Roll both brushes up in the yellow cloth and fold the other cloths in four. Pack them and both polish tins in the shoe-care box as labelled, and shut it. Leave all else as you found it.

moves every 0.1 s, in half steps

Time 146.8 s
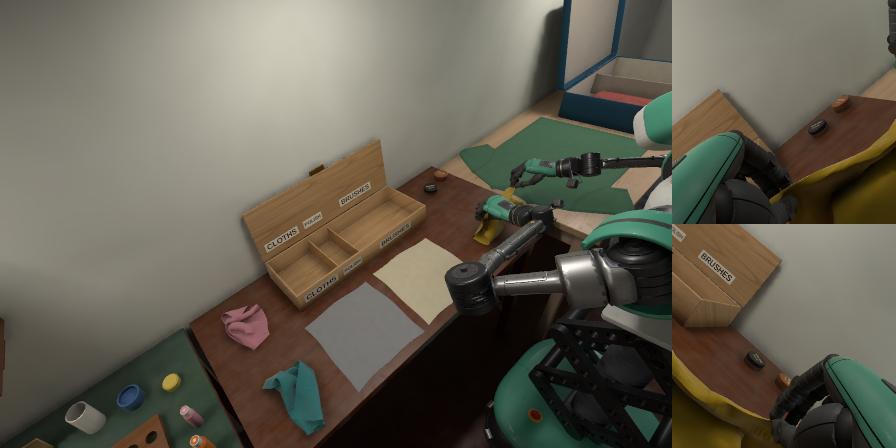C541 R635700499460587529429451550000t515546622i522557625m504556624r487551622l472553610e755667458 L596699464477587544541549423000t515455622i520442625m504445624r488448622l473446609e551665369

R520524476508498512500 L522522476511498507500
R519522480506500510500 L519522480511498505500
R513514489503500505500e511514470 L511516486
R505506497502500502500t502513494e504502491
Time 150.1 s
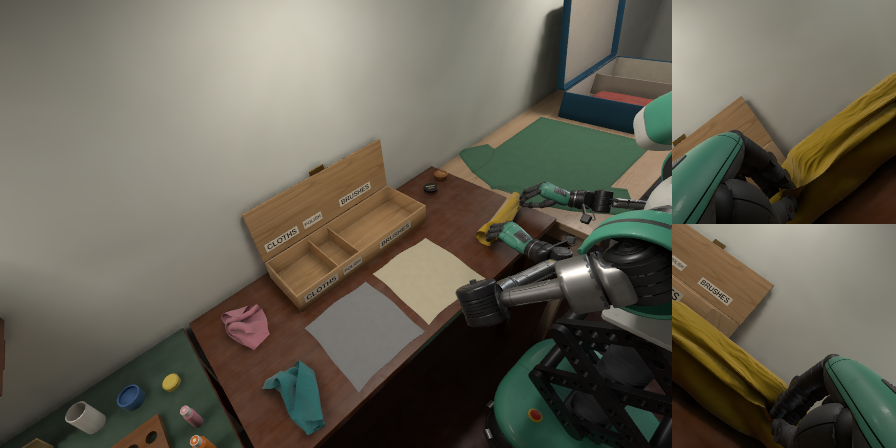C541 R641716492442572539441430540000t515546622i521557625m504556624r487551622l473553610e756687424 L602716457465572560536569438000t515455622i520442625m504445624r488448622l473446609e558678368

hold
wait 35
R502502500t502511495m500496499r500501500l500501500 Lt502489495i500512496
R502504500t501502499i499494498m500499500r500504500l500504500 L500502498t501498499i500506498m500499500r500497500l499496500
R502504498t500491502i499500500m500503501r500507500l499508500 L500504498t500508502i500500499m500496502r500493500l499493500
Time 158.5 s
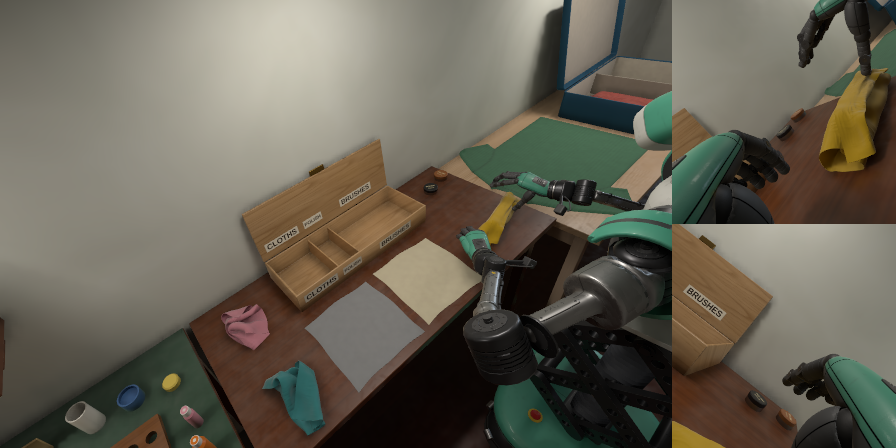C541 R616696482451576543443435550095t515492624i522602625m504602626r487603622l472600605e734700436 L578709440502586552496552414062t515492624i521415625m504414625r487414622l472412609e547645324

R482498506i500504499r500505500l500504498 L480496499496510499500t500502500i500498500m500498500r500498500
R486502509 L480494499496510499500t500502500i500498500m500498500r500498500l500498499
R488506509 L482494500496510501500t500502500i500498500m500498500r500498500
R488510509 L482496500496510501500t500502500i500498500l500498499
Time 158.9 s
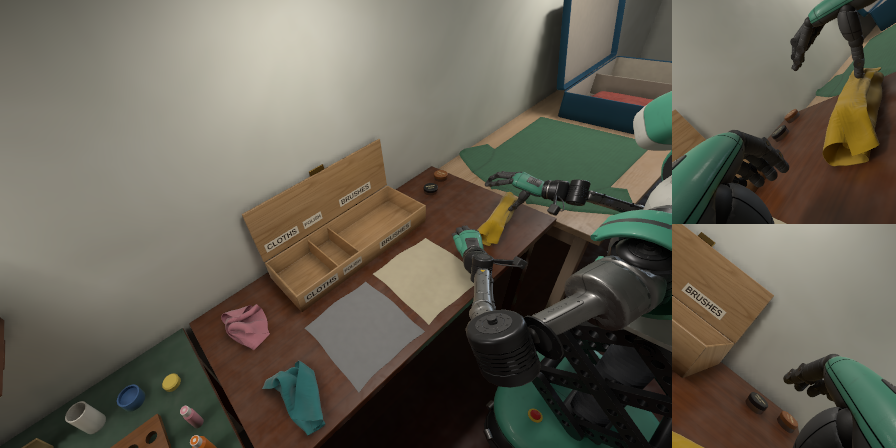C541 R613696484452576543443435551096t515488623i522605625m504606625r487607622l472604602e731702437 L575708439505587549491549413066t515493624i521413625m504412625r487412622l472411609e547643322

R490514510 L484496500496508501500t500502500i500498500m500498500r500498500
R492514508 L485496501496508501500
R494512507 L487496501498508502500l500499500
L492498500t500501500
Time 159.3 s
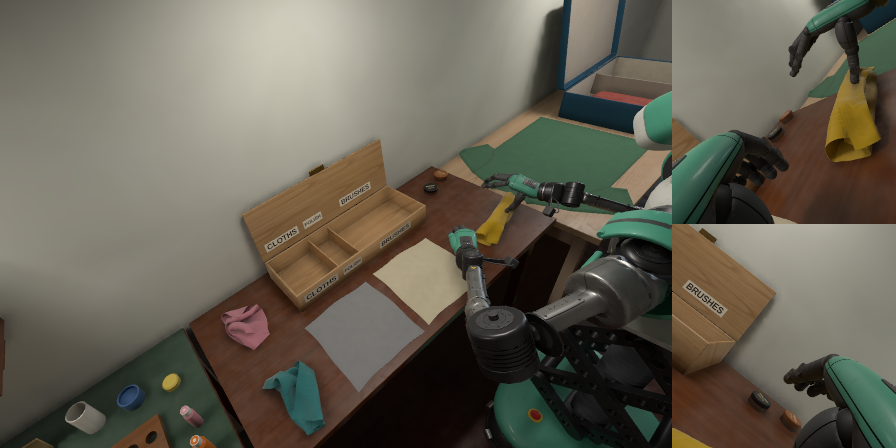C541 R611699486452576543443435551096t515488623i522605625m504606625r487607622l472604602e729702436 L572707440508588547485547413069t515495624i521411625m504411625r487410622l472408608e547640323

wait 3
R500500500
hold
hold
L502500498
hold
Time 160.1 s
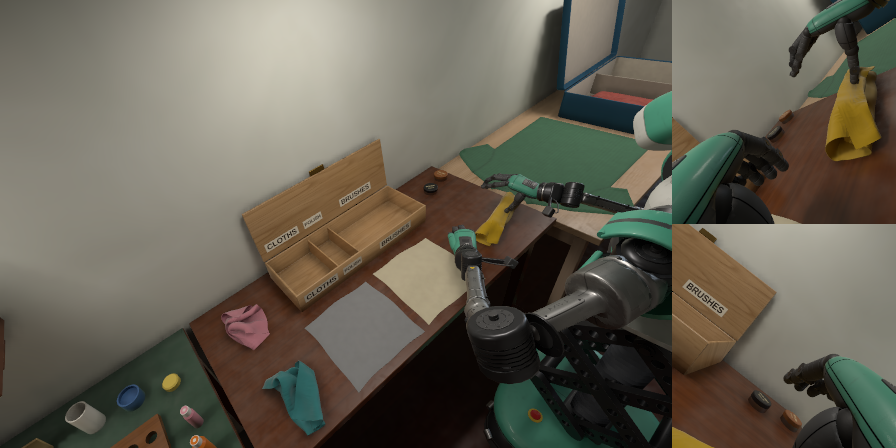C541 R611699486452576543443435551096t515488623i522605625m504606625r487607622l472604602e729702436 L571707439508588546485547413070t515496624i521411625m504411625r487410622l472408608e547640323

hold
L500498500
hold
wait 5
R498502502
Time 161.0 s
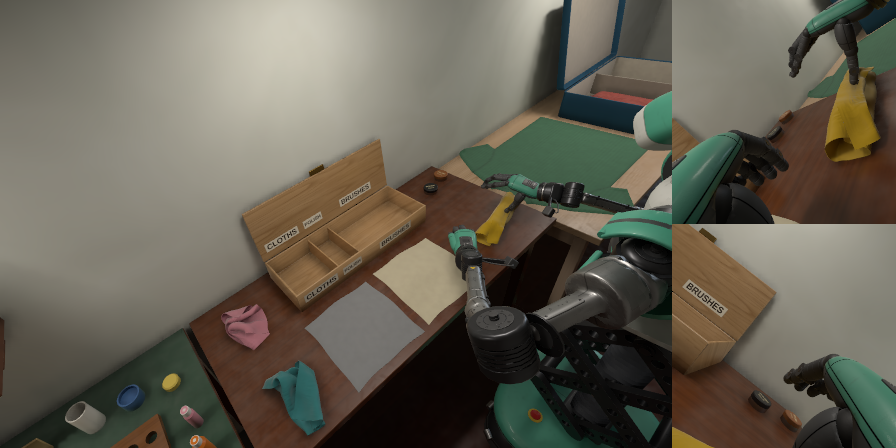C541 R611699486452576543443435551096t515488623i522605625m504606625r487607622l472604602e729702436 L572707439508588546485547413070t515496624i521411625m504411625r487410622l472408608e547640323

R497504503
R497506503
R497506503
R498508502
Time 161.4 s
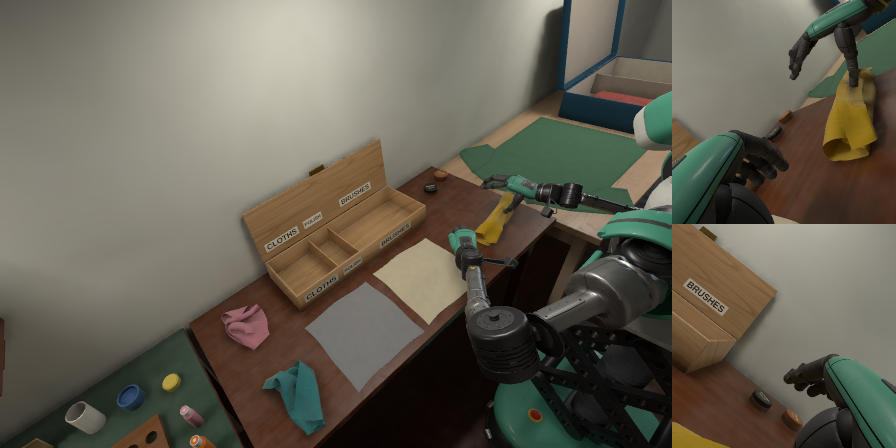C541 R611701486452576543443435551096t515488623i522605625m504606625r487607622l472604602e728703436 L572707439508588546485547413070t515496624i521411625m504411625r487410622l472408608e547640323

R498508502t501500500
R500510500
R500508500
R500508500
